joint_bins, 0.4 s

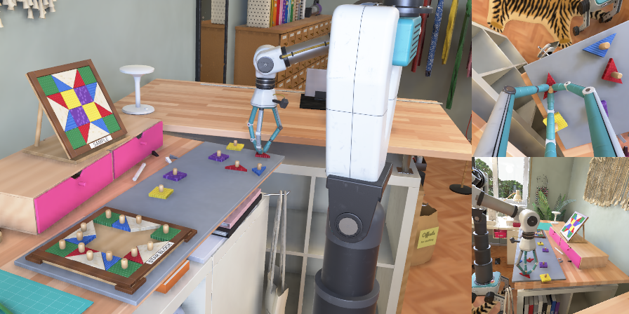R joints 47 90 -68 107 82 -70 -19, 415 -602 32, 0 0 -100, 79 61 0, 7, tips 0 -9 198, 9 5 198, -8 6 198. Torso joints 500. Base. Camera -98 801 572, 37 -86 -36, -91 -41 4

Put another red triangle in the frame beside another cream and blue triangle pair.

134 133 135 135 134 116 128 11 128 127 129 128 128 128 128 128 128 128 128 128 128
